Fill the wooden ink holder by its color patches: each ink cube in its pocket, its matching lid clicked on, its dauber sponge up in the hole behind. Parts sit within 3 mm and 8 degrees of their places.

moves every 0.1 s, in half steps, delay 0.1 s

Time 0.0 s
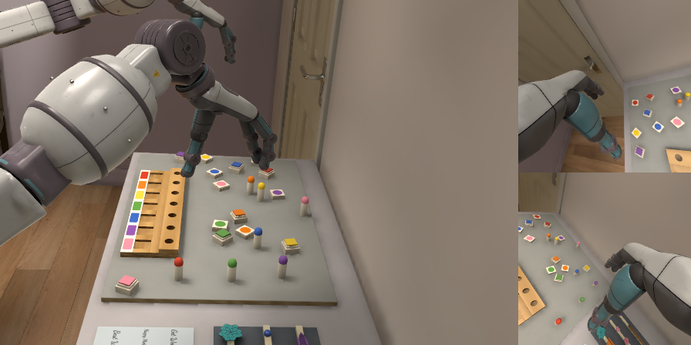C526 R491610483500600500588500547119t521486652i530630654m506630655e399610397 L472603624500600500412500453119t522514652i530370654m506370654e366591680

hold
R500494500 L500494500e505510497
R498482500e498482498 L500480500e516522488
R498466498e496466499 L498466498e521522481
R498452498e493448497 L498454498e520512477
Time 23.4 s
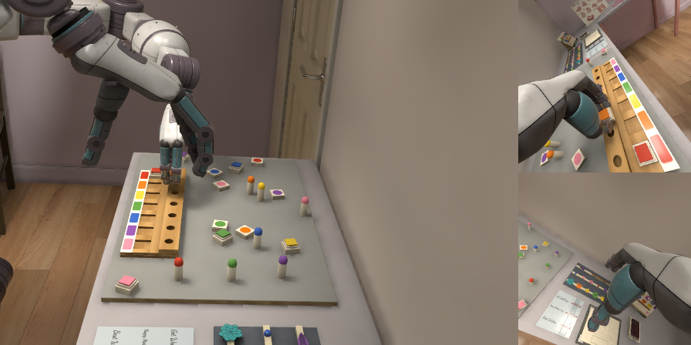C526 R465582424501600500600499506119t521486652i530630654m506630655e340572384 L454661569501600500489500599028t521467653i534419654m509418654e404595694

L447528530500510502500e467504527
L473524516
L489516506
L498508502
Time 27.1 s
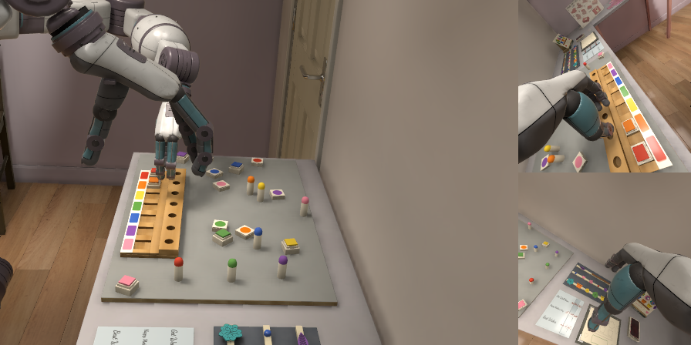C526 R465582424501600500600499506119t521486652i530630654m506630655e340571384 L456656565499600502491498600040t521473653i534412655m509412654e407592691

L591502436500494500500e561504422
L591500436500494498500e557506420
L591500436500494498500e552504419
L591502436500494498500e550504416
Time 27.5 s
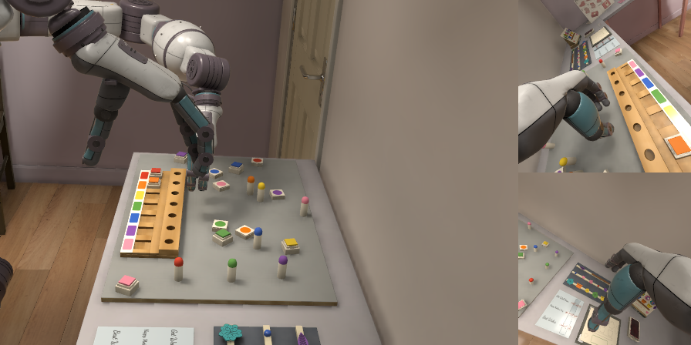C526 R465582424500600500600500506119t521486652i530630654m506630655e340571384 L476655551498600502487498599040t521473653i534412655m509412654e421593674

L593502435500494498500e545504413
L593502437500494498500e542506409
L593504437499494496500e539506406
L593504435499494496500e536506400
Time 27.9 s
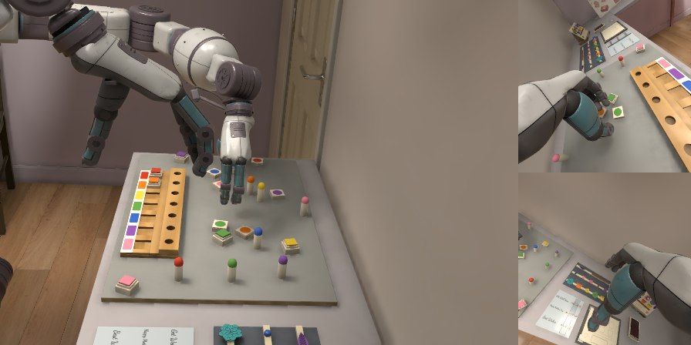C526 R465582424500600500600500506119t521486652i530630654m506630655e340571384 L495655538497600502483498598040t521473653i534412655m509412654e431594655

L591504436e534504392
L591510436502494498500
L589526438502494498500
L582542444499494496500
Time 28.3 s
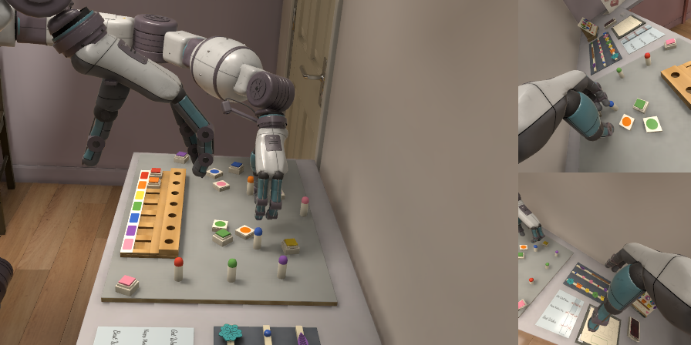C526 R465582424500600500600500506119t521486652i530630654m506630655e340571384 L514656524497600502479498598040t521473653i534412655m509412654e438595632

L563546458
L540536475499496494500
L520518490499498494500
hold
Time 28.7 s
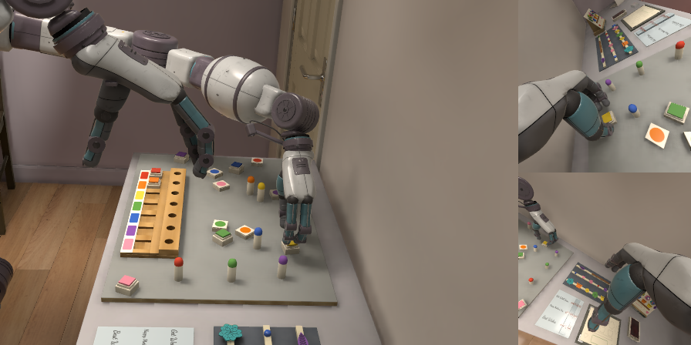C526 R465582424500600500600500506119t521486652i530630654m506630655e340571384 L527664514498600501476499597040t521473653i534412655m509412654e439601611

hold
hold
hold
hold
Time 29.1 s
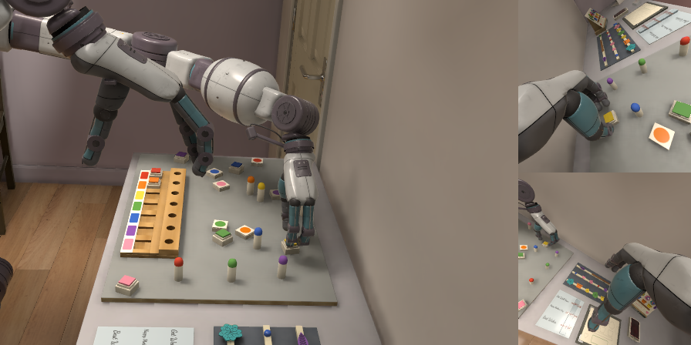C526 R465582424501600500600499506119t521486652i530630654m506630655e340572384 L528665514500600500476500597040t521473653i534412655m509412654e439601611

L500516500
L500532500
L500534498e495514495
L502522498500498498500e498508500
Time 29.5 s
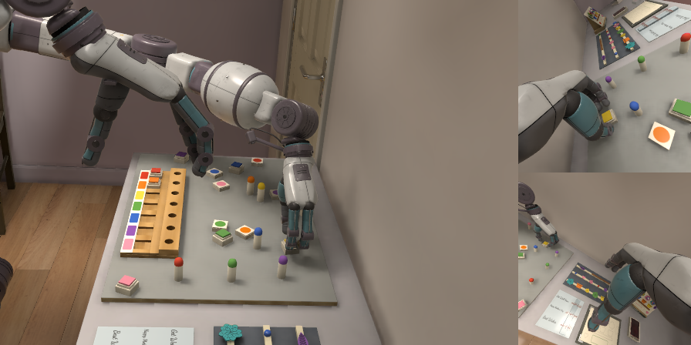C526 R465582424501600500600499506119t521486652i530630654m506630655e340572384 L528668514499600500476500597040t521473653i534412655m509412654e439603610

L502510500e500502502
Le502502500
hold
L500500500
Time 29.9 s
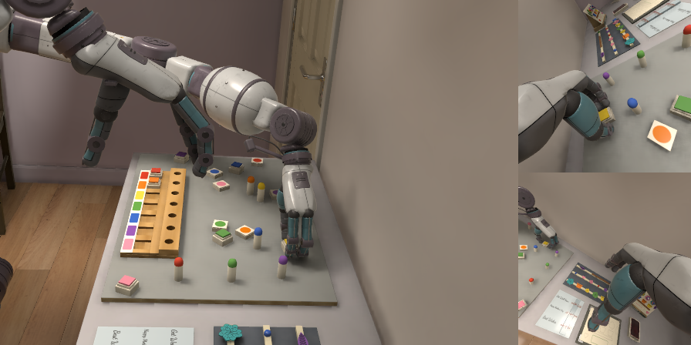C526 R465582424500600500600500506119t521486652i530630654m506630655e340572384 L528671514500600500475500597040t521473653i534412655m509412654e439604610

Lt500497500i500502500m500502500
Lt500493500i500505500m500505500
Lt500490500i500508500m500508500
Lt500495500m500505500
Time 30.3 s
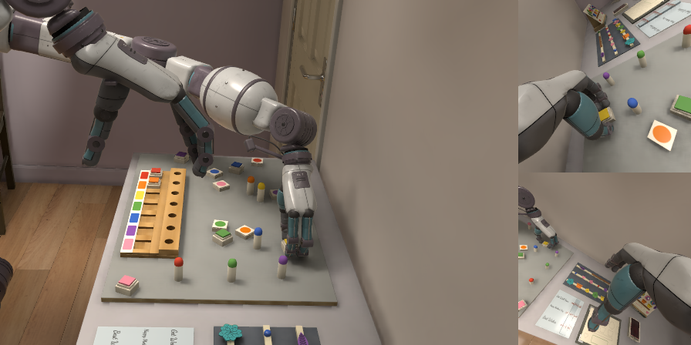C526 R465582424500600500600500506119t521486652i530630654m506630655e340572384 L528671514500600500475500597035t521470653i534414655m509414654e439604610

Lt500499500i499500500m500501500
Lt501494498i499501499m499502499
Lt501489497i499504499m499504498
Lt501487497i499506499m499506498
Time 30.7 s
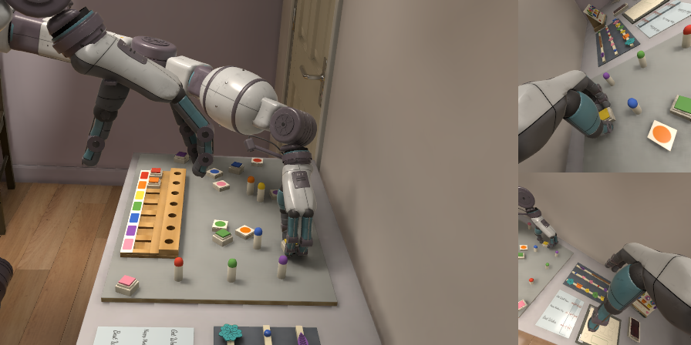C526 R465582424501600500600499506119t521486652i530630654m506630655e340572384 L528671514500600500475500597030t521467654i533417655m509417655e439604610

L500496500t501489497
L500482500t501488497i500507498m500507498
L497464503m500506498
L484442510500502500500
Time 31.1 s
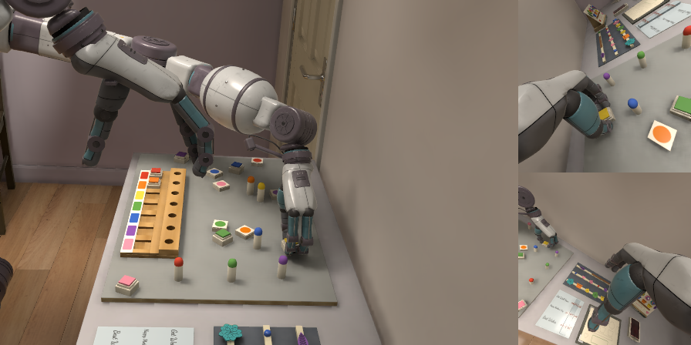C526 R465582424500600500600500506119t521486652i530630654m506630655e340572384 L528670514500600500475500597028t521466653i533417655m509418655e439604610

L465430520500504500500e503460561
L440442535498504500500e496464595
L416464549498506502500e487476613
L405484555500506502500e478488617
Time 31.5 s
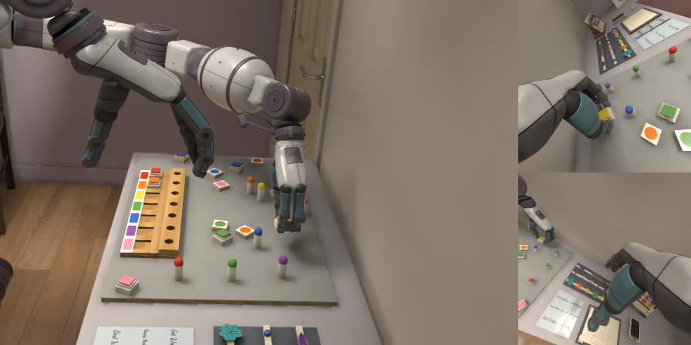C526 R465582424501600500600499506119t521486652i530630654m506630655e340572384 L521657518501600500477500597028t521466653i534418654m509418655e439596623

L403494555500506502500e474494610
L403500553498506502500e471496602
L401502554498508502500e467498595
L401500554500508502500e464496590
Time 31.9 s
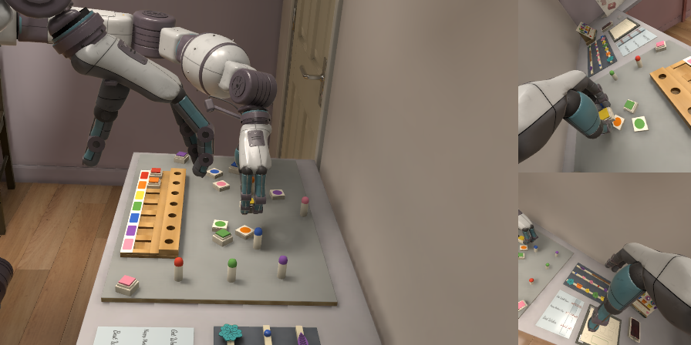C526 R465582424501600500600499506119t521486652i530630654m506630655e340572384 L501655529501600500481500598028t521466653i534418654m509418655e434594647

L401502556501508504500e463498584
L403504555501506504500e460500580
L403504555501506504500e456496581
L403508553498508502500e455498575
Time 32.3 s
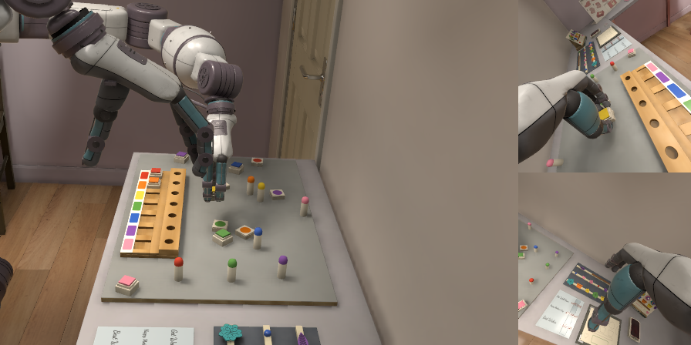C526 R465582424501600500600499506119t521486652i530630654m506630655e340572384 L481655541501600500486500599028t521466653i534418654m509418655e426593666

L401514554498508502500
L401524554500506502500
L405534553501506504500
L416540547501506504500e454512553
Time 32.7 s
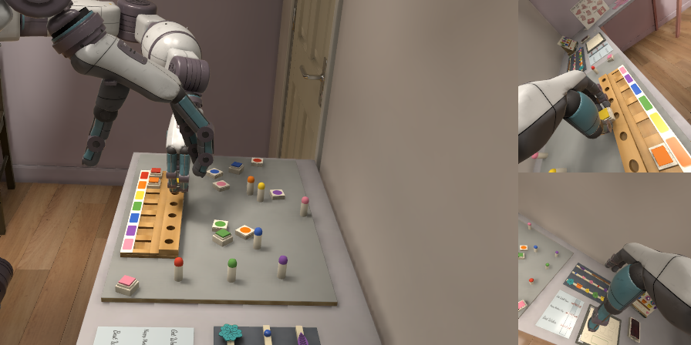C526 R465582424501600500600499506119t521486652i530630654m506630655e340572384 L460658552501600500491501600028t521466653i534418654m509418655e415594682

L433538539500506502500
L458530523
L480520510
hold
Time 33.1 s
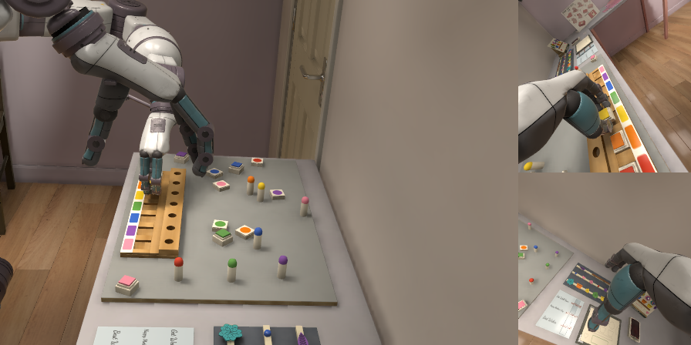C526 R465582424501600500600499506119t521486652i530630654m506630655e340572384 L446665560501600500494500600028t521466653i534418654m509418655e407597691

L500504500500500502500
hold
hold
L504500499508502510500
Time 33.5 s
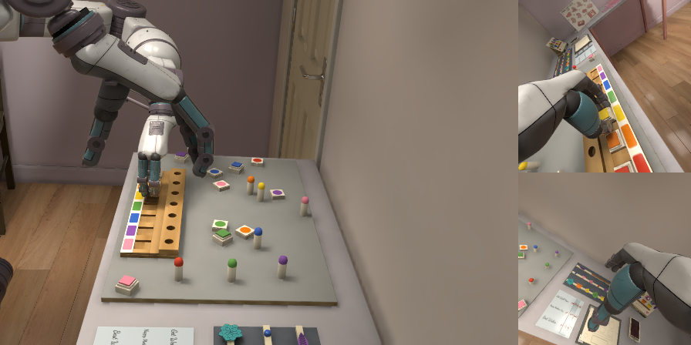C526 R465582424500600500600500506119t521486652i530630654m506630655e340572384 L445666560500600500494500600028t521466653i534418654m509418655e406597691

L505502497516502517500
L507504494513502514500
L503506497
L502504498
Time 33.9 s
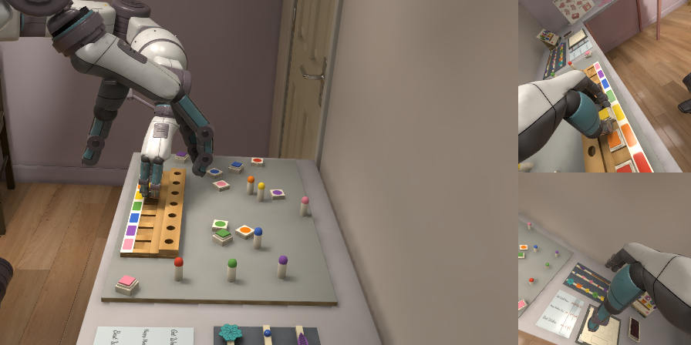C526 R465582424500600500600500506119t521486652i530630654m506630655e340571384 L446667560492599507496493600028t521466653i534418654m509418655e411596687

L502504500499500496500
L500504500492500490500
L495506503484500483500
L495506505
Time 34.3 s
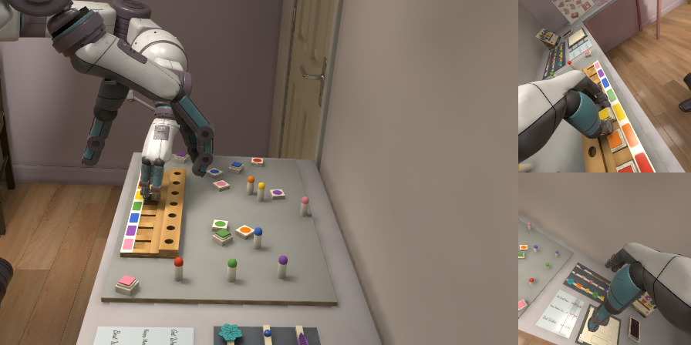C526 R465582424501600500600499506119t521486652i530630654m506630655e340572384 L446668560494600505496494600028t521466653i534418654m509418655e410597687

L497504505495500495500t500488497i499506499
hold
hold
hold
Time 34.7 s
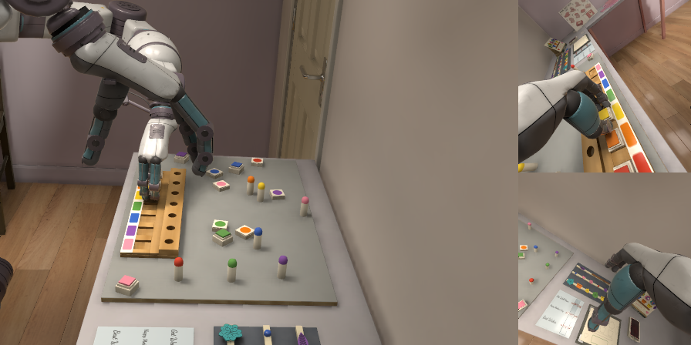C526 R465582424501600500600499506119t521486652i530630654m506630655e340572384 L446669560500600500496500600028t521466653i534418655m509418655e407599691

hold
L500500500t500491498i499504499m500505498
L500500498t500497500i500502500m500502500
Lt500501500i500499500m500499500e502492500
hold
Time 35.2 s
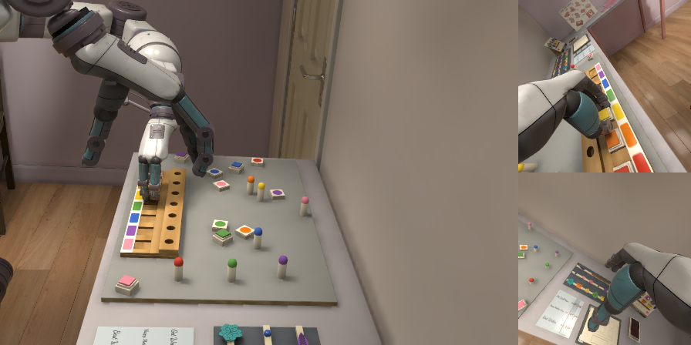C526 R465582424501600500600499506119t521486652i530630654m506630655e340572384 L446668560500600500496500600029t520467653i534418655m509418655e407599691

Lt500501500i500499500m500499500
L500500498i500499500m500499500
L500500498t500503500i500497500m500497500
L500498498t501505500i500495500m500496500
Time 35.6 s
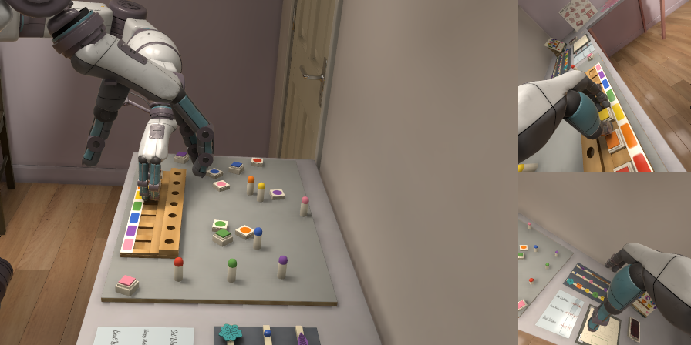C526 R465582424500600500600500506119t521486652i530630654m506630655e340572384 L446668560500600500496500600032t520469653i534416655m509416655e407598690

L500490500t501503500i500496500
L502480498500498500500
L514470489500492500500
L529464475500486500500
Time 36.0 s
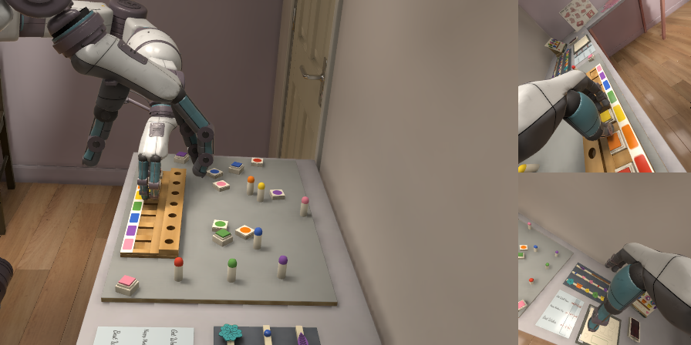C526 R465582424500600500600500506119t521486652i530630654m506630655e340572384 L446666560500600500495500600040t521472653i534412655m509412655e407597690

L550468455500478500500
L565480439500470500500e548484445
L573492431500464500500e552486436
L577498430500462498500e551492432
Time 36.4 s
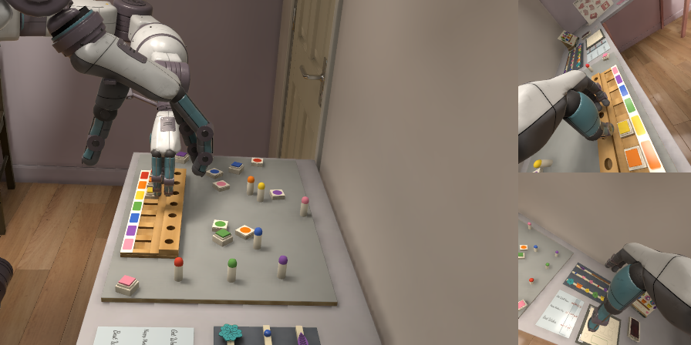C526 R465582424500600500600500506119t521486652i530630654m506630655e340571384 L455660551499600500480500598040t521472653i534411655m509412655e414594683

L575504431500462498500
L576506433500464498500
L575508431499464496500
L575514431499462496500e540510420
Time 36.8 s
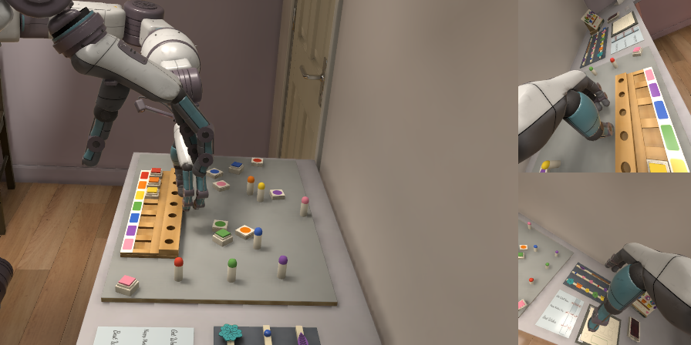C526 R465582424500600500600500506119t521486652i530630654m506630655e340571384 L471661537499600500454499589040t521472653i534411655m509412655e424594668

L574518433500464498500e537510416
L569516438500466498500
L552512454500474498500
L535508470500484498500
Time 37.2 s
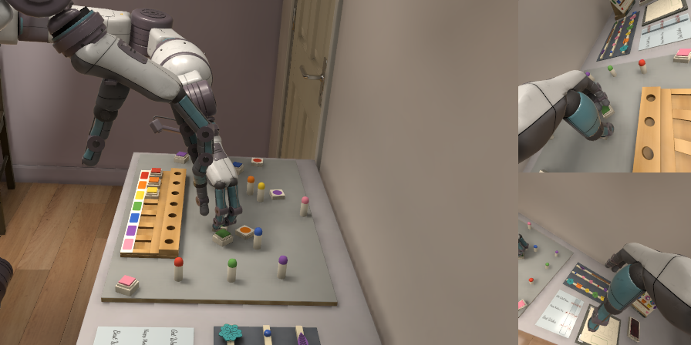C526 R465582424500600500600500506119t521486652i530630654m506630655e340571384 L486663523498600500433499574040t521472653i534411655m509412655e432596651

L517504486500492498500
hold
hold
L498502502500500498500
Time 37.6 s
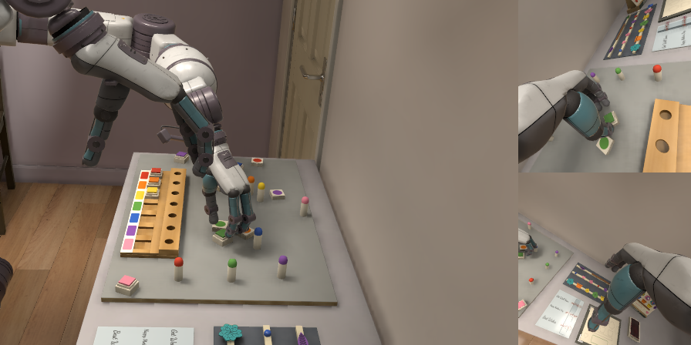C526 R465582424500600500600500506119t521486652i530630654m506630655e340572384 L491664519499600500427499569041t521472653i534411655m509412655e434597645

hold
hold
L500516500
L500532502
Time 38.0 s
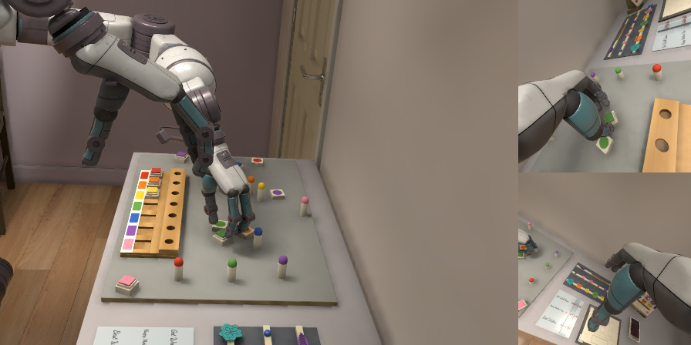C526 R465582424500600500600500506119t521486652i530630654m506630655e340572384 L491665519500600500427500569041t521472653i534411655m509412655e434597646

L500534502
L502524500e500506498
Le502500498
hold
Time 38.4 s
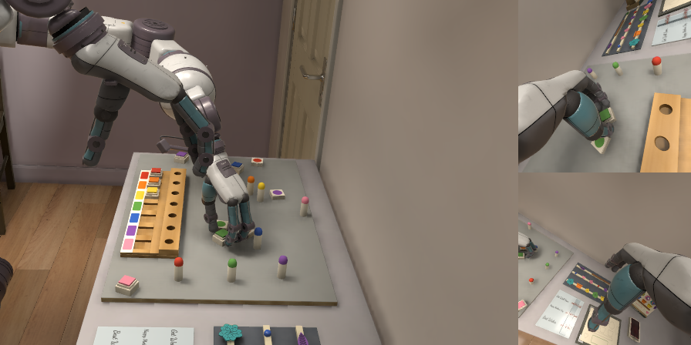C526 R465582424500600500600500506119t521486652i530630654m506630655e340572384 L491671519500600500427500569040t521472653i534411655m509412655e433601645

L498500500
hold
Lt500497500i500503500m500503500
Lt500493500i500506500m500506500
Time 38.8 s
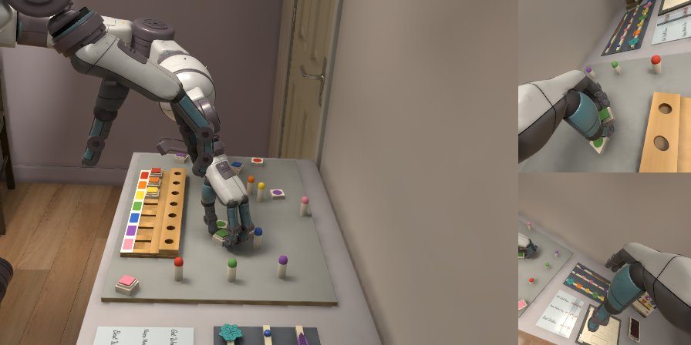C526 R465582424501600500600499506119t521486652i530630654m506630655e340572384 L491671519500600500427500569040t521472653i534411655m509412655e434601645

Lt500490500i500509500m500509500
Lt500495500i500506500m500506500
Lt500498499i500502499m500502499
Lt501493498i499503499m500503498
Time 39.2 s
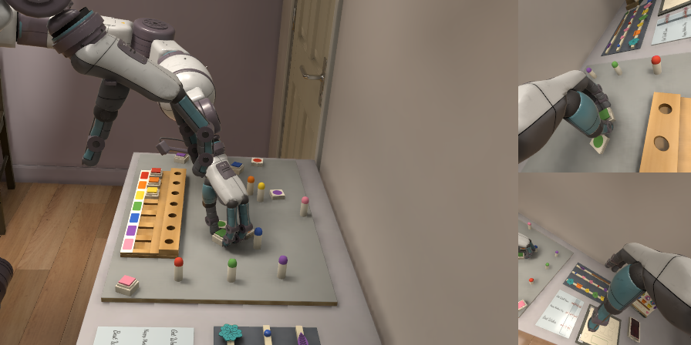C526 R465582424501600500600499506119t521486652i530630654m506630655e340572384 L491671519500600500427500569030t521468654i534418655m509418656e434601645

Lt501488497i499505499m500505498
Lt501487497i499506499m499506498
L500498500t501486497i499507498m499507498
L498490502
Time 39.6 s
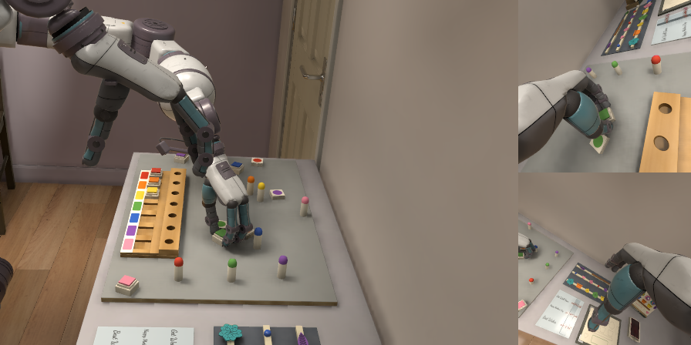C526 R465582424500600500600500506119t521486652i530630654m506630655e340572384 L491671519500600500427500569029t521467653i534418655m509418655e434601645

L491478506500504500500
L471466518500514500500
L451460531500524500500
L435466540500532500500e478472562
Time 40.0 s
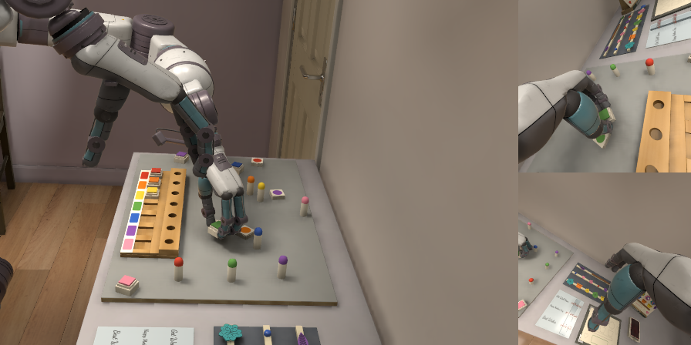C526 R465582424500600500600500506119t521486652i530630654m506630655e340572384 L487666522500600500432500574028t521467653i533418655m509419655e433599648

L426478546500536500500e473476567
L424490547500536502500e471484565
L424500547500536502500
L426502546500538502500
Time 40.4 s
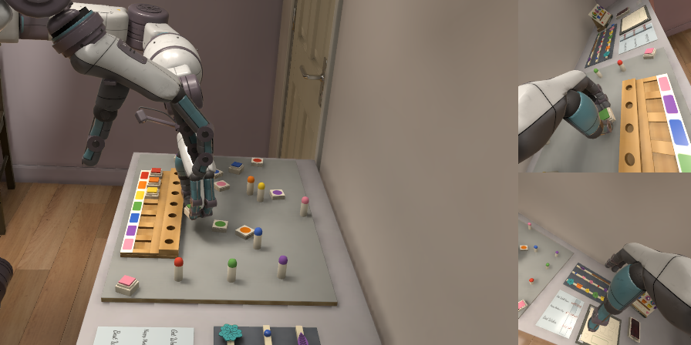C526 R465582424501600500600499506119t521486652i530630654m506630655e340572384 L472662531501600500453500588028t521467653i533418655m509419655e428594662

L424502547501538504500
L424502547501538504500
L426504544500536502500e469498547
L435510540500532502500
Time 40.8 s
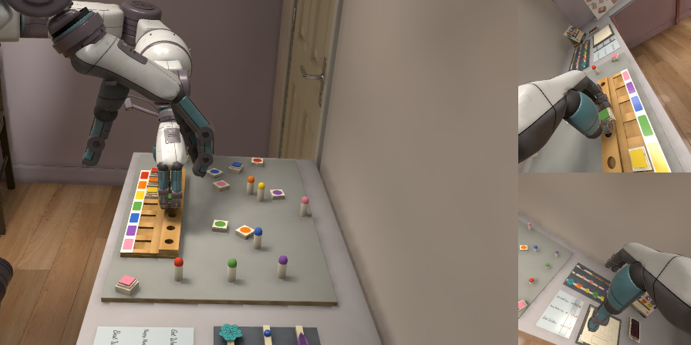C526 R465582424501600500600499506119t521486652i530630654m506630655e340572384 L456662541501600500478500598028t521467653i533418655m509419655e421594674

L445516532500526502500
L465522520501516504500
L486520509501508504500
L497514503
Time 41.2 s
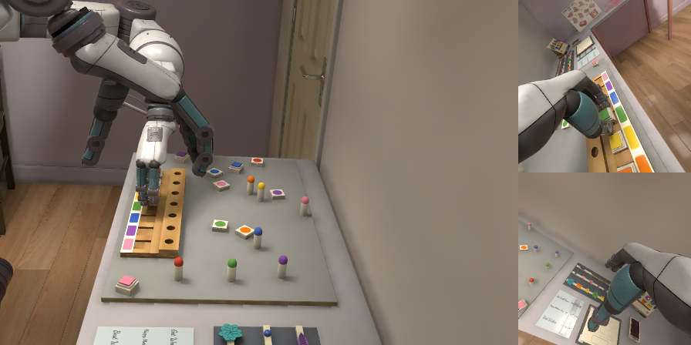C526 R465582424501600500600499506119t521486652i530630654m506630655e340572384 L446665547500600500494500600028t521467653i533418655m509419655e416596681

hold
hold
hold
L503502497510502510500
L505504495518504519500
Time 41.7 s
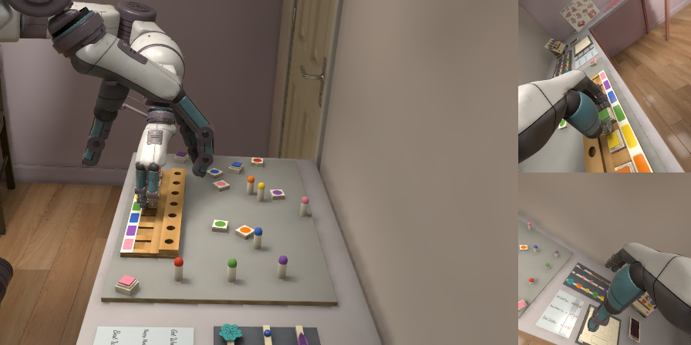C526 R465582424501600500600499506119t521486652i530630654m506630655e340572384 L446666547499600500494500600028t521467653i533418655m509419655e416597681

L505504493514504516500
L503506497
L502504500
L502502498497500497500
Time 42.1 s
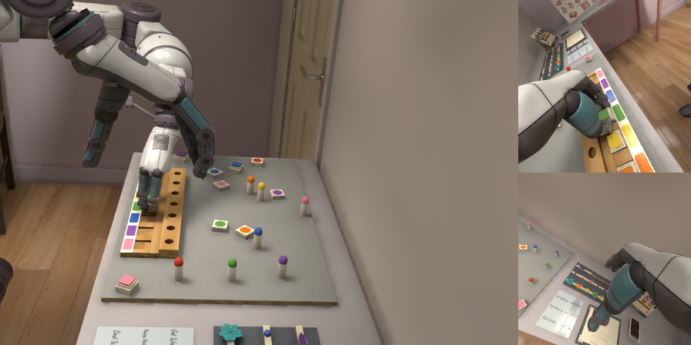C526 R465583424500600500600500506119t521486652i530630654m506630655e340572384 L447667546490599509497491600028t521467653i533418655m509419655e420596675

L500504500492500490500e489504515
L495506505486500483500
L495506505489500486500
L497502503495500495500
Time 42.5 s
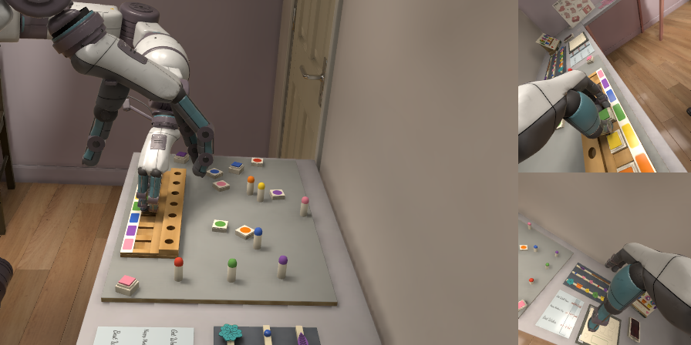C526 R465582424501600500600499506119t521486652i530630654m506630655e340572384 L447668546497600503497497600028t521467653i533418655m509419655e418597678

hold
hold
hold
hold
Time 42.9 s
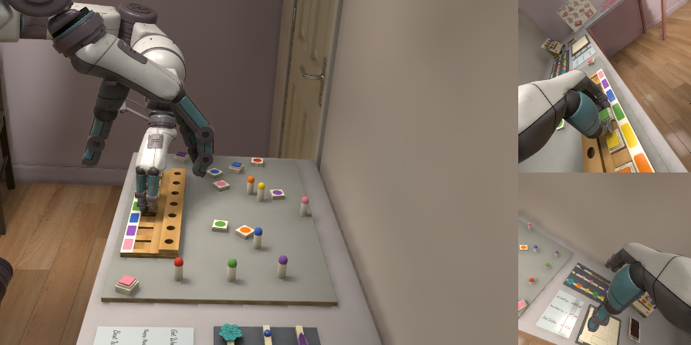C526 R465582424501600500600499506119t521486652i530630654m506630655e340572384 L447668546499600501497499600028t521467653i533418655m509419655e416598679

Lt500490498i500504499m500504498
L500500498t500497500i500502500m500502500
Lt500501500i500499500m500499500
hold
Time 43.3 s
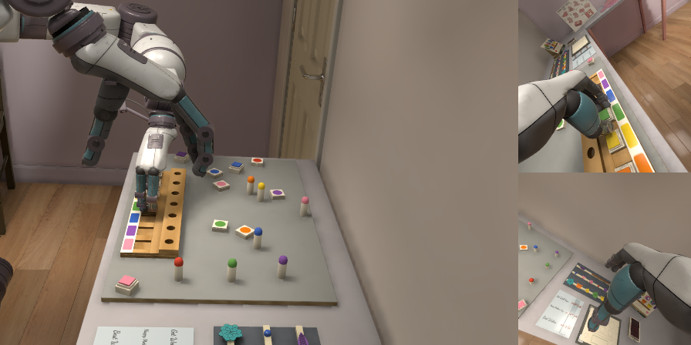C526 R465582424501600500600499506119t521486652i530630654m506630655e340572384 L446668546499600501497499600030t521468654i534418655m509418655e416598679

Li500499500m500499500
Lt500500499i500499500m500499500
L500500498t500503500i500497500m500497500
L502496498t500505500i500494500m500493500
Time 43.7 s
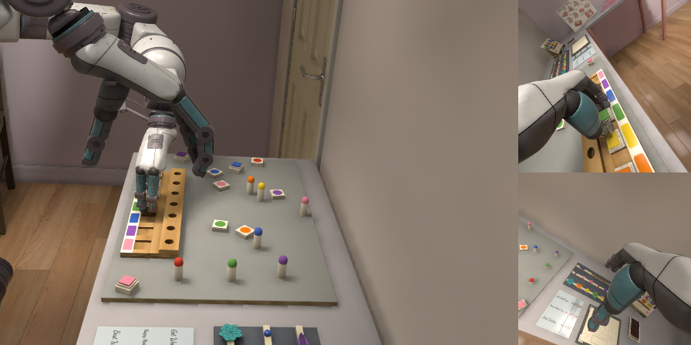C526 R465582424501600500600500506119t521486652i530630654m506630655e340572384 L446668546499600501497499600032t521469653i534416655m509417655e416598679

L502476502500498500500t500504500
L508458509500496500500t500501500i500498500m500497500e496472511
L522460528500486500500e487468523
L537478549500474500500m500501500
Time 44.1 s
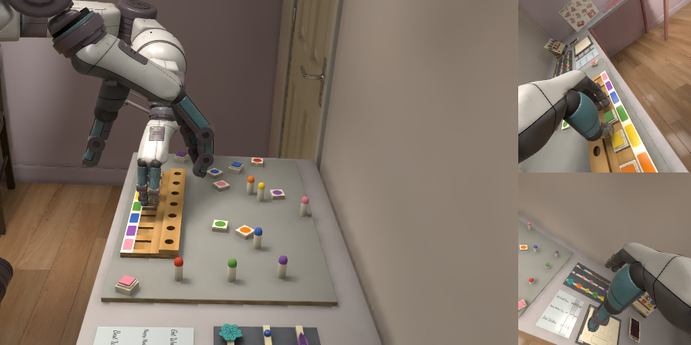C526 R465582424500600500600500506119t521486652i530630654m506630655e340572384 L448663547499600501494499600042t521473653i534411655m509411655e416595680

L549492565500468500500
L556498572500464500500
L558500571500462500500
L558500571500462500500e465490538
